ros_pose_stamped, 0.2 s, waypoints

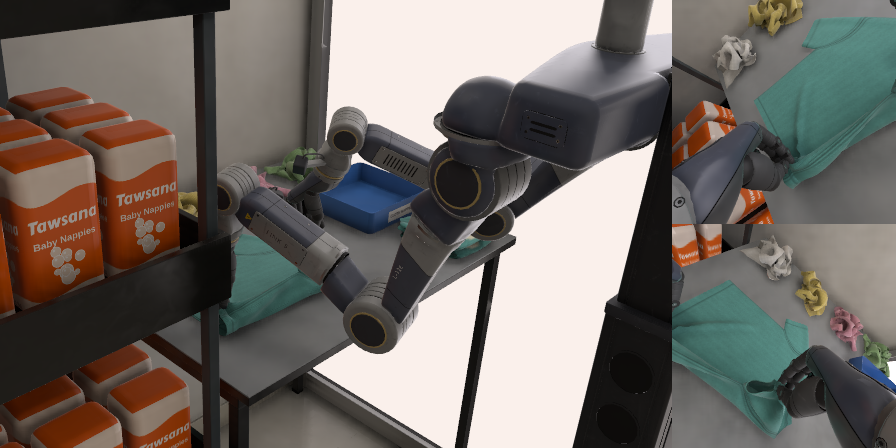R 527 66 898, -24 -2 -97, 97 8 -24, 0, tips 15 47 120, 18 59 125, 4 54 123, -12 51 122, -28 54 109. L 502 291 852, -33 0 -94, -94 -1 33, 0, tips 14 -51 120, 23 -53 125, 4 -57 126, -12 -49 122, -28 -51 109. Base. Camera -401 978 1560, 62 -65 -44, -71 -71 6
right_pose: {position: {x: 0.5274, y: 0.0655, z: 0.8976}, orientation: {x: -0.674, y: -0.729, z: 0.088, w: 0.082}}
right_gripper: {position: 0.0000}
right_thumb: {thumb_x: 0.0147, thumb_y: 0.0468, thumb_z: 0.1204}
right_index: {index_x: 0.0183, index_y: 0.0593, index_z: 0.1252}
right_middle: {middle_x: 0.0037, middle_y: 0.0540, middle_z: 0.1235}
right_ring: {ring_x: -0.0122, ring_y: 0.0515, ring_z: 0.1217}
right_little: {little_x: -0.0280, little_y: 0.0540, little_z: 0.1094}
left_pose: {position: {x: 0.5016, y: 0.2911, z: 0.8515}, orientation: {x: 0.699, y: -0.695, z: -0.119, w: 0.117}}
left_gripper: {position: 0.0000}
left_thumb: {thumb_x: 0.0136, thumb_y: -0.0512, thumb_z: 0.1196}
left_index: {index_x: 0.0227, index_y: -0.0534, index_z: 0.1252}
left_middle: {middle_x: 0.0042, middle_y: -0.0570, middle_z: 0.1259}
left_ring: {ring_x: -0.0122, ring_y: -0.0491, ring_z: 0.1217}
left_little: {little_x: -0.0279, little_y: -0.0509, little_z: 0.1090}
base: {forward: 0.0000, left: 0.0000, turn_left: 0.000}

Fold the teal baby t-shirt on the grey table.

right_pose: {position: {x: 0.5439, y: 0.0651, z: 0.8870}, orientation: {x: -0.686, y: -0.716, z: 0.096, w: 0.091}}
right_thumb: {thumb_x: 0.0202, thumb_y: 0.0737, thumb_z: 0.1044}
right_index: {index_x: 0.0199, index_y: 0.0362, index_z: 0.1151}
right_middle: {middle_x: 0.0044, middle_y: 0.0478, middle_z: 0.1202}
right_ring: {ring_x: -0.0122, ring_y: 0.0514, ring_z: 0.1217}
right_little: {little_x: -0.0279, little_y: 0.0540, little_z: 0.1094}
left_pose: {position: {x: 0.5065, y: 0.2908, z: 0.8498}, orientation: {x: 0.697, y: -0.693, z: -0.132, w: 0.127}}
left_thumb: {thumb_x: 0.0199, thumb_y: -0.0750, thumb_z: 0.1045}
left_index: {index_x: 0.0193, index_y: -0.0341, index_z: 0.1158}
left_middle: {middle_x: 0.0048, middle_y: -0.0441, middle_z: 0.1194}
left_ring: {ring_x: -0.0122, ring_y: -0.0490, ring_z: 0.1217}
left_little: {little_x: -0.0278, little_y: -0.0509, little_z: 0.1090}
